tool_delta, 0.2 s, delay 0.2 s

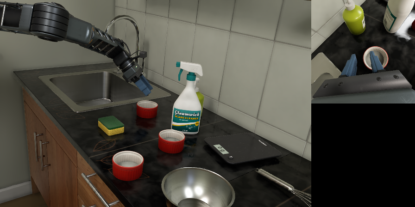R 0 423 1211, 68 73 -8, -12 1 -99, 40. Camera 1370, 3 37 93, 100 -8 0

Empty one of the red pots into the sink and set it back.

R493500513503500496500
